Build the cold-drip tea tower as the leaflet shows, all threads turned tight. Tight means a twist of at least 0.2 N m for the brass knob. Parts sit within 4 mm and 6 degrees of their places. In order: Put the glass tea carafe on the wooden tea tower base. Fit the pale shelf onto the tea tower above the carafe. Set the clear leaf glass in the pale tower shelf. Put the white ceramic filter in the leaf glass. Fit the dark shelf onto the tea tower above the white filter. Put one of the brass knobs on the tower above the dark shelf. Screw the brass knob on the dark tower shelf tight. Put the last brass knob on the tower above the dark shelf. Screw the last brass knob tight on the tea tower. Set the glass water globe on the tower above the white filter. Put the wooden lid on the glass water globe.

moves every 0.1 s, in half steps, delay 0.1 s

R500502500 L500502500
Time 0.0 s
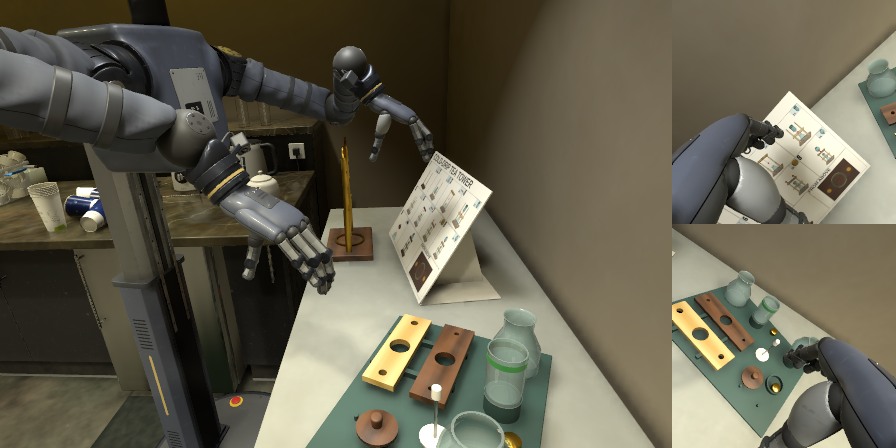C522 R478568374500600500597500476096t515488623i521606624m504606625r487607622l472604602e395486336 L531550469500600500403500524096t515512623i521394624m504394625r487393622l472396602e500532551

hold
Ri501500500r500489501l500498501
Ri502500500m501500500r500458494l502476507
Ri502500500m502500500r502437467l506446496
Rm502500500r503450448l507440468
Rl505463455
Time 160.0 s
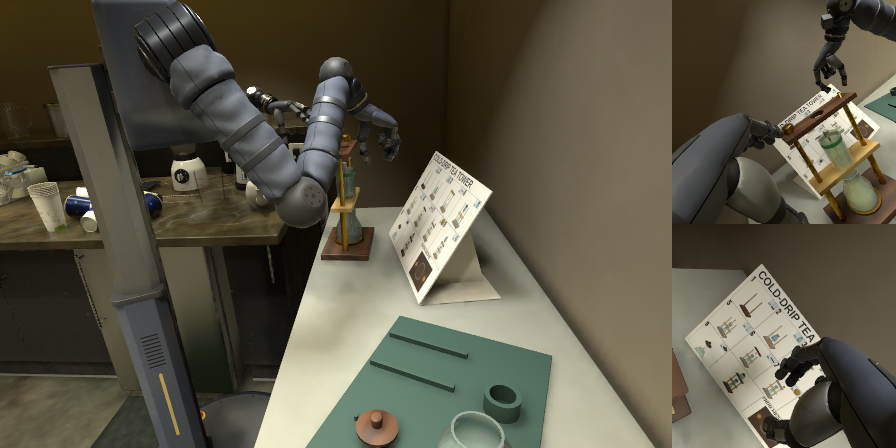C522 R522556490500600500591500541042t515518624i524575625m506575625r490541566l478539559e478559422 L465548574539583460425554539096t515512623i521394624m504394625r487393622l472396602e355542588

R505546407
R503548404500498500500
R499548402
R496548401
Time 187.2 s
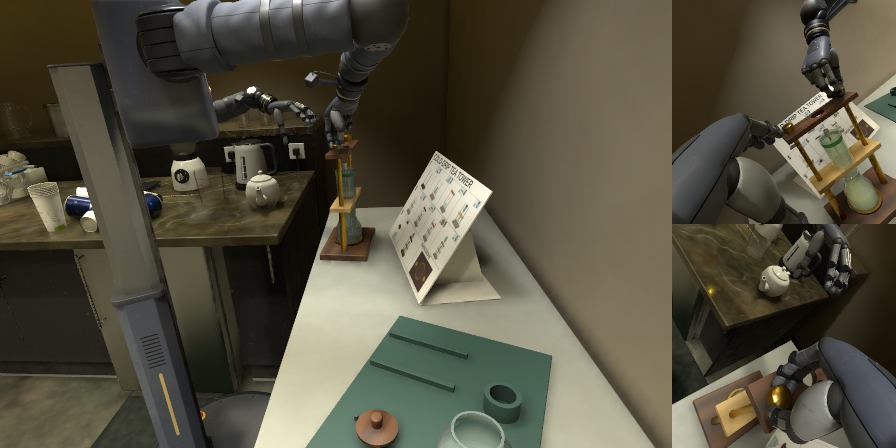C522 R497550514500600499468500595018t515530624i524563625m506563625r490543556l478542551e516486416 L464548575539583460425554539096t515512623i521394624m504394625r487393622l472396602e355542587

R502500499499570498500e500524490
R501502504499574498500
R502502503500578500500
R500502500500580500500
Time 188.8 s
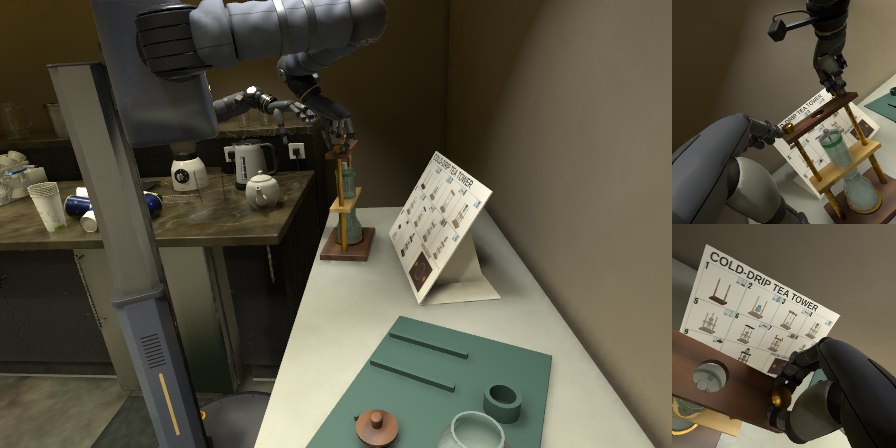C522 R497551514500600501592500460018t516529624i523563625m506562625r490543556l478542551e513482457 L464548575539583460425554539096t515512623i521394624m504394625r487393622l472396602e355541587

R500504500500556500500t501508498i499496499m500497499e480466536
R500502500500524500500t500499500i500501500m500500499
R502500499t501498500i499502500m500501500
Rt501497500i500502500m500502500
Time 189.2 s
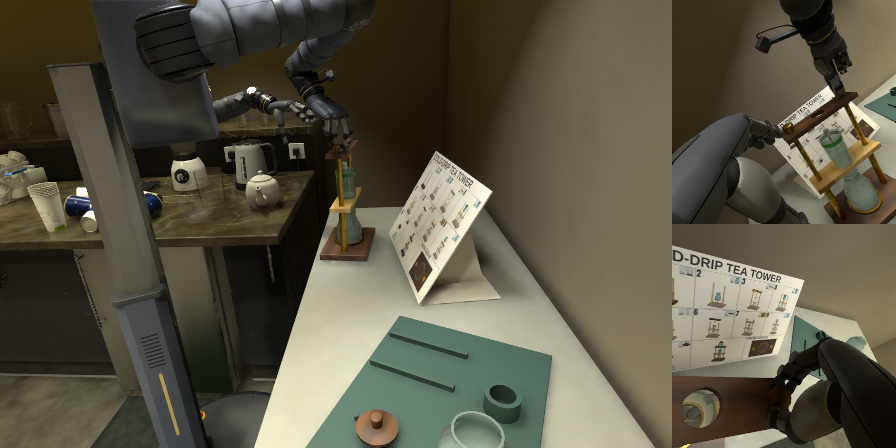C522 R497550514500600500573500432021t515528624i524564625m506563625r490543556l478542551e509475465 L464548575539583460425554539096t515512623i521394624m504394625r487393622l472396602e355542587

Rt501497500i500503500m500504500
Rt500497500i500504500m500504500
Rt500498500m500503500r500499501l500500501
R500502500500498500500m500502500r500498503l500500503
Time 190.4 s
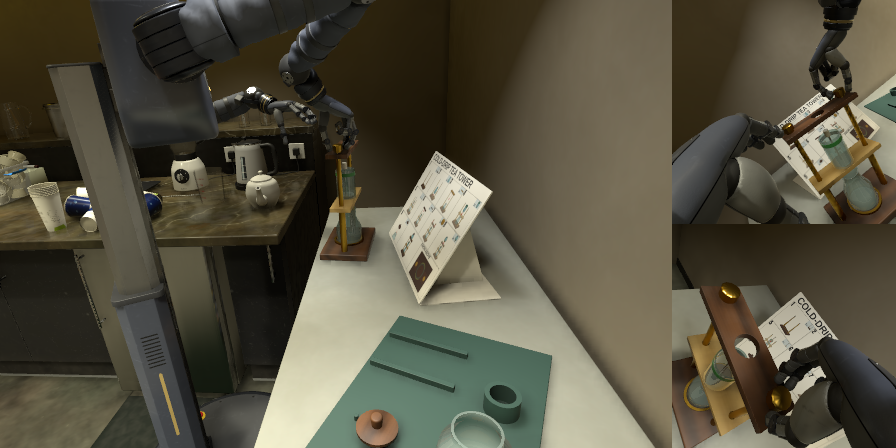C522 R497551515499600499585501552031t515524624i523569625m506570625r490540564l478540558e513466443 L464548575539583460425554539096t515512623i521394624m504394625r487393622l472396602e355541587

R502500499502390499500e491474418
R500502500501400502500l500499501
R500500500501416502500e474434500
R501500504501446502500
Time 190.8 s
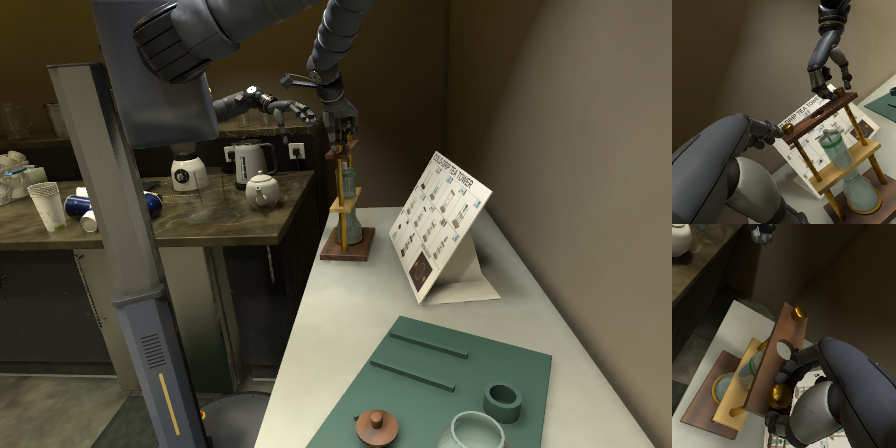C522 R497551514500600499523501597031t515524624i523569625m506570625r490540566l479539560e512460427 L464548574539583460425554539096t515512623i521394624m504394625r487393622l472396602e355542587

R504500505501472502500
R501502502501484502500
R502502499500486500500
R500502497500486500500e481472525
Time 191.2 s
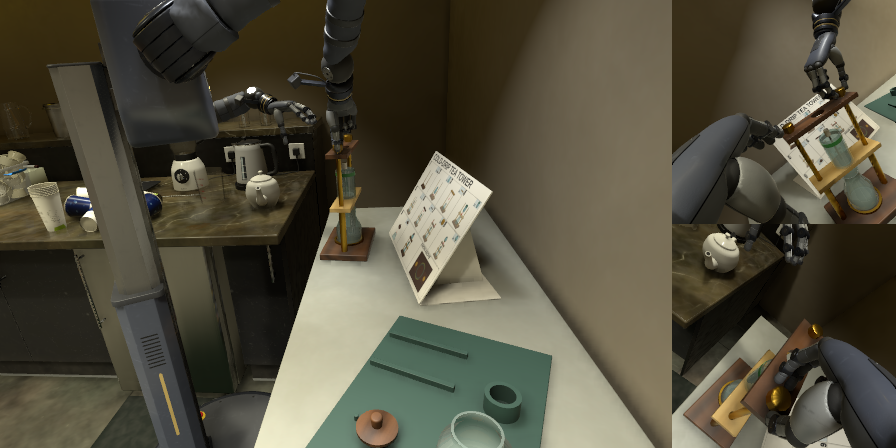C522 R497550515500600500500500600031t515524624i523569625m506570625r490540566l478539560e508449432 L464548575539583460425554539096t515512623i521394624m504394625r487393622l472396602e355541587

R500502497500486500500e490486513
R498502501500486500500e502502499
R499502506500486500500
R500502500500486500500
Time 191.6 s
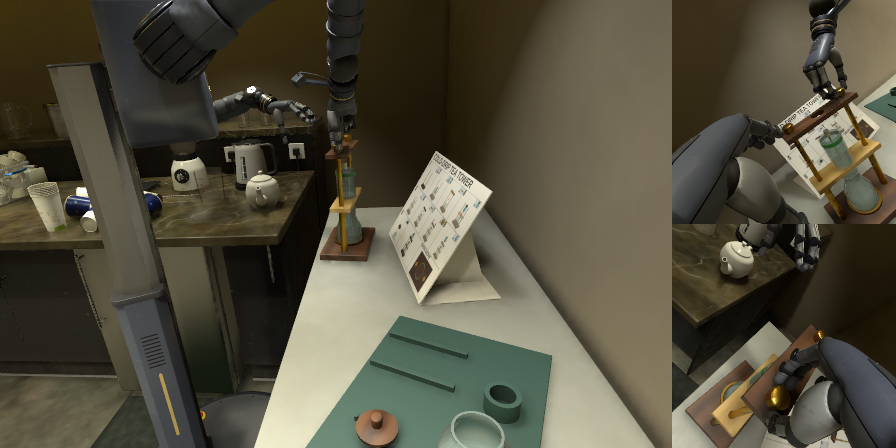C522 R497550515500600500490500599031t515524624i523569625m506570625r490540566l478539560e505446435 L464548575539583460425554539096t515512623i521394624m504394625r487393622l472396602e355541587

R503502495500486500500e529564449
R502502496500486500500
R499502498500486500500
R498502501500486500500e513542477
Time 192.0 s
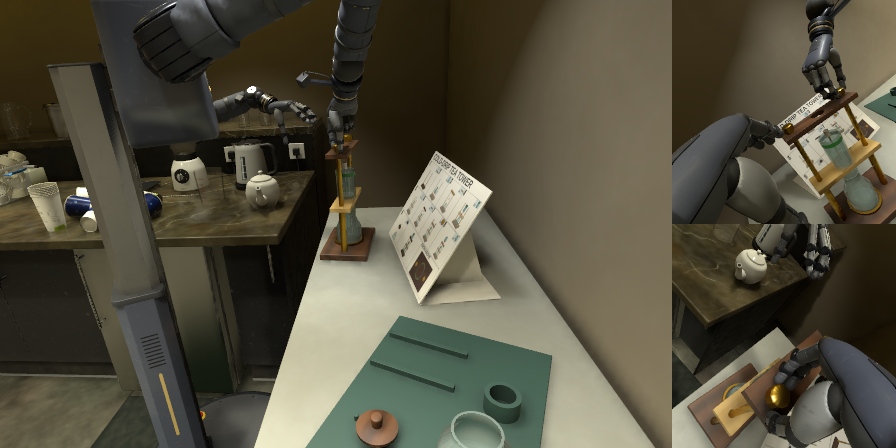C522 R497550514500600500479500598031t515524624i523569625m506570625r490540566l478539560e512458426 L465548574539583460425554539096t515512623i521394624m504394625r487393622l472396602e355541587

R498502501500486500500
R500502500500486500500e509538483
R500502500500480500500
R500504500500456500500e516588485
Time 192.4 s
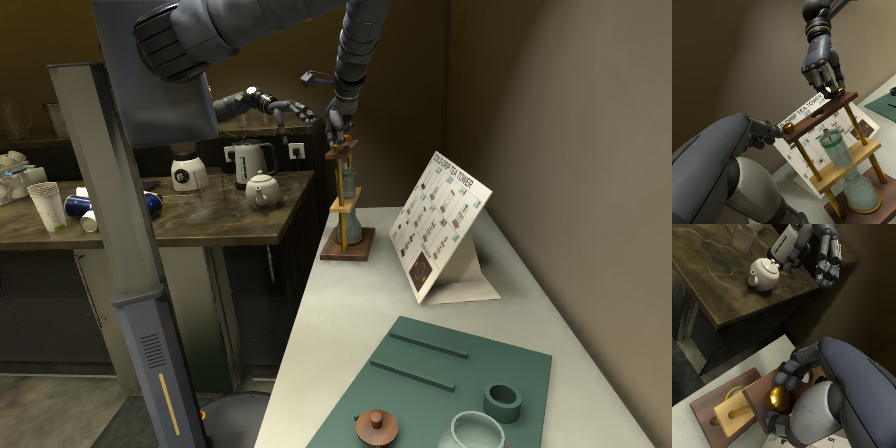C522 R497550515500600499468501595031t515524624i523569625m506570625r490540566l478539560e514467422 L464548575539583460425554539096t515512623i521394624m504394625r487393622l472396602e355542587

R500502500501430502500e518624496
R502504499501414502500e512616521 Le499498498
R503504500500400500500
R498502501499388498500
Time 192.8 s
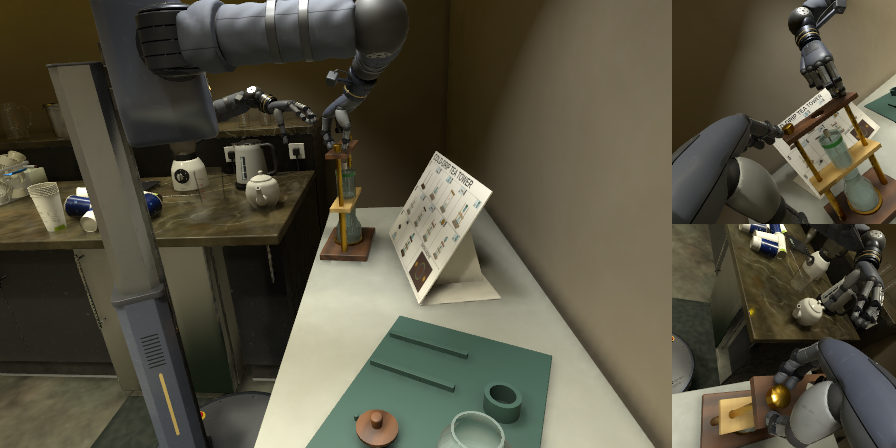C522 R497550514500600500424500565031t515524624i523569625m506570625r490540566l478539560e517488422 L465548574539583460425554539096t515512623i521394624m504394625r487393622l472396602e355541587

R497500502499382498500
R497502502500380500500t500505500i500495500m500496500e491502609
R498502501500380500500
R500500500499396498500i500495500m500496500e482484588
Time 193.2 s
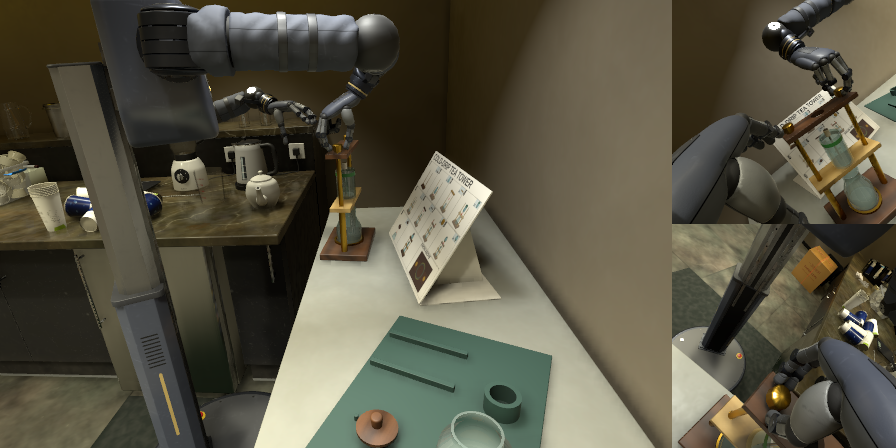C522 R497550515499600501401499483026t515526624i523567625m506568625r490540566l478539560e516494443 L464548575539583460425554539096t515512623i521394624m504394625r487393622l472396602e355541587

R502500499498440497500t500501500i500495500m500496500
Rt500499500m500496500
Rt500501499i500498499m500501500
Rt501510498i499495498m500498499r500500499l501501499
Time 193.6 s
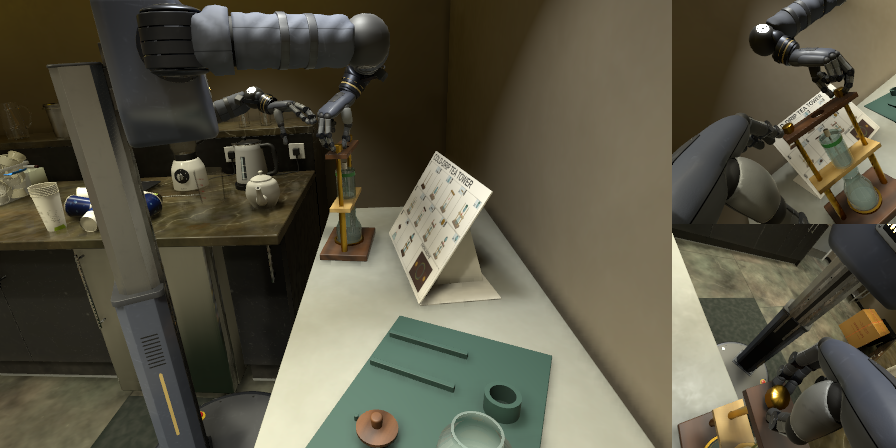C522 R497550515500600500414500448022t515526624i524564626m506563625r490540566l478539560e514493454 L464548575539583460425554539096t515512623i521394624m504394625r487393622l472396602e355541587

Rt502518495i499492497m500494497r500500497l501500497
Rt503521494i499490497m499491497l501500497
Rt502513497i499492498m500494498r500500497l501500497
Rr500500497l501501497
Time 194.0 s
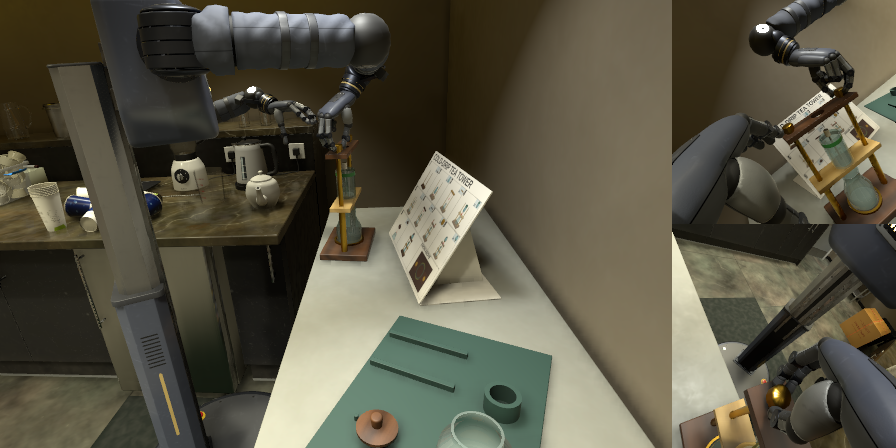C522 R497550515500600499414500449018t514530624i524563625m506563625r490540563l479539557e514492455 L464548575539583460425554539096t515512623i521394624m504394625r487393622l472396602e355541587

Rr500500497
Rr500500497l500500498
R500504500500522500500t503513496r500500497l500500498
R500504500500554500500
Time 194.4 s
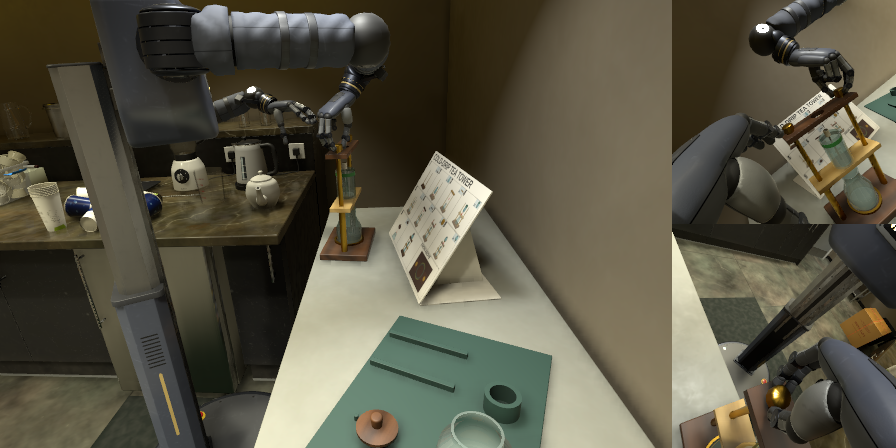C522 R497550515500600499413500450019t514529624i524563625m507563625r490540560l479540554e514492455 L464548575539583460425554539096t515512623i521394624m504394625r487393622l472396602e355541587

R502504499500574500500t503515495i498491497m499494497r500501498l500501498e513504439
R502504499501578502500t502513496
R502504499503578500500t502516495
R500504500502580499500t503518494i499489496m500493497r499501499l500501499e507496428
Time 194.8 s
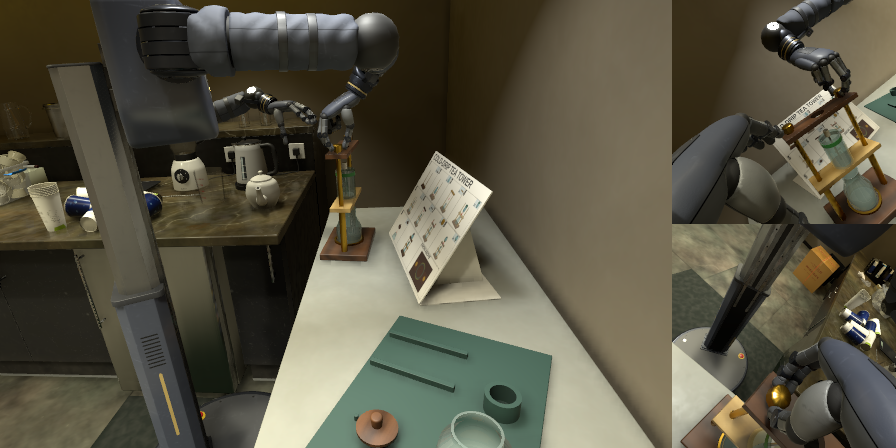C522 R497550515500600499400500502019t515530624i523563625m506563624r491541557l479541552e516494443 L464548575539583460425554539096t515512623i521394624m504394625r487393622l472396602e355542587

R500504500500580500500t503519494m500492497
R500504500500578500500r499501499
R500504500500578500500t503516495i498490497m500494498r500502499e498480436
R500502500501578502500t503519494i498489497m499493497
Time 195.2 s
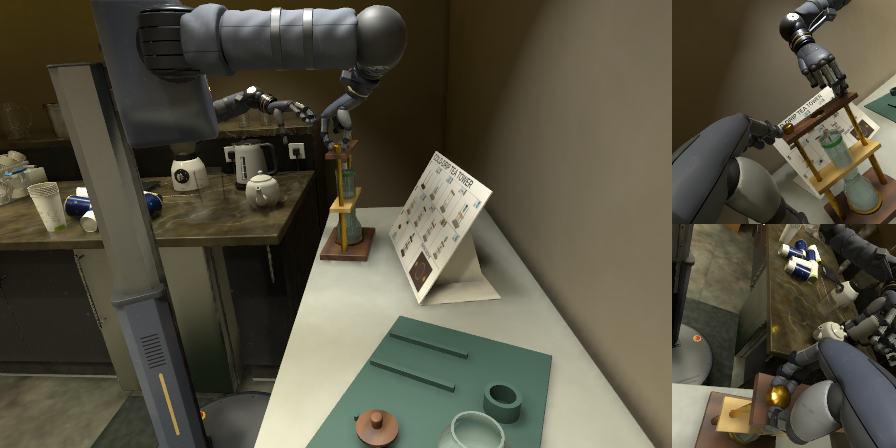C522 R497551515500600499418501557018t515530624i524563625m506562624r490542556l478542551e517493428 L464548575539583460425554539096t515512623i521394624m504394625r487393622l472396602e355542587

R500502500501576502500
R500502503500576500500t503518494i498490497e494454464
R500502503500574500500t503513497i498492498m500496499
R502502499500568500500
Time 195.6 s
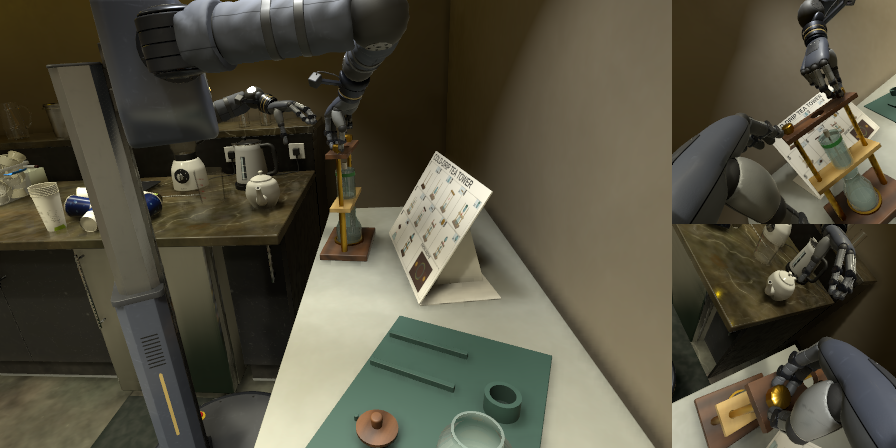C522 R497551515500600499462501593018t515530624i524563625m506562624r490543556l478542551e516485418 L464548574539583460425554539096t515512623i521394624m504394625r487393622l472396602e355541587

R503506498500566500500e496508482
R503508498500570500500t502513496e501548482
R502508496500576500500t502515495i499491497m500495498 Le500496500
R500508497500580500500t503517494i498489496m500494497
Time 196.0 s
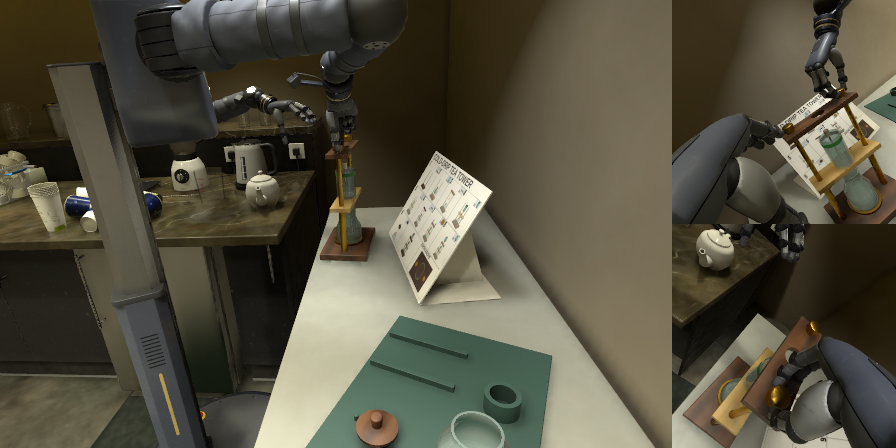C522 R497550514499600500512500599018t515530624i524564626m506563625r490543556l478542551e515485414 L464548575539583460425554539096t515512623i521394624m504394625r487393622l472396602e355541587

R499506498500580500500t503519494i498488496m500492497
R500504500500580500500t502518495i498487496e506522556
R501504502497580500500
R500504503497580500500t503518494i498488496e506516582
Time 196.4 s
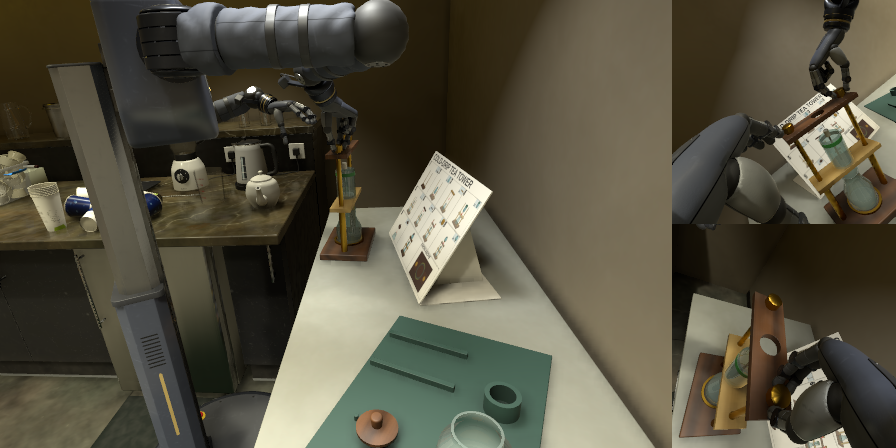C522 R497551514499600501565500576018t514530624i524563625m506562624r490543556l478542551e517492421 L464548575539583460425554539096t515512623i521394624m504394625r487393622l472396602e355541587

R498504501497580500500e502504587
R498504501497580500500e498500588
R498504501498580501500e492490587
R498504501498580501500e490462587
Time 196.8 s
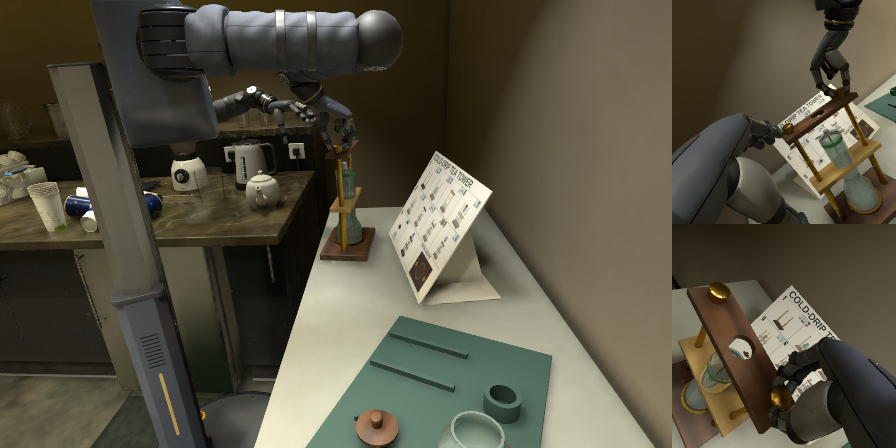C522 R497551514499600501596500526018t514530624i524563625m506562624r490543556l478542551e517493438 L465548575539583460425554539096t515512623i521394624m504394625r487393622l472396602e355541587

R498504501497580500500e482440588
R500504503497580500500e477438581
R500504503497580500500e476448570
R501504502498580501500e474460561
